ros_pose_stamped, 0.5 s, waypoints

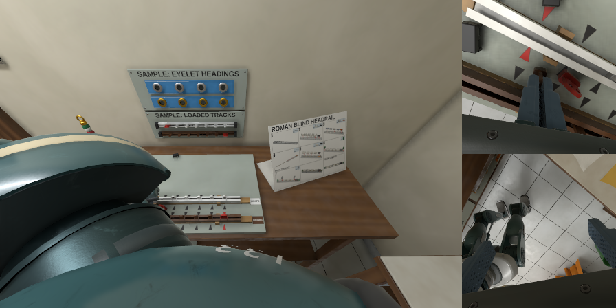R 267 -329 491, 0 0 -100, 0 -100 0, 110. L 118 480 54, 1 0 -100, 81 -58 1, 3. Base. Head 40 43. Camera 93 53 614, 56 47 -68, 64 -77 0
right_pose: {position: {x: 0.2671, y: -0.3290, z: 0.4910}, orientation: {x: 1.000, y: 0.000, z: -0.001, w: 0.002}}
right_gripper: {position: 0.1100}
left_pose: {position: {x: 0.1180, y: 0.4804, z: 0.0539}, orientation: {x: 0.890, y: 0.457, z: 0.002, w: 0.002}}
left_gripper: {position: 0.0032}
base: {forward: 0.0000, left: 0.0000, turn_left: 0.000}
head: {pan: 0.697, tilt: 0.749}

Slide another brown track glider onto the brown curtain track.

right_pose: {position: {x: 0.2669, y: -0.3290, z: 0.4917}, orientation: {x: 1.000, y: 0.000, z: -0.001, w: 0.000}}
left_pose: {position: {x: 0.1103, y: 0.4843, z: 0.0914}, orientation: {x: 0.889, y: 0.459, z: 0.003, w: 0.002}}
left_gripper: {position: 0.0001}
base: {forward: -0.0003, left: 0.0003, turn_left: 0.000}
head: {pan: 0.695, tilt: 0.748}
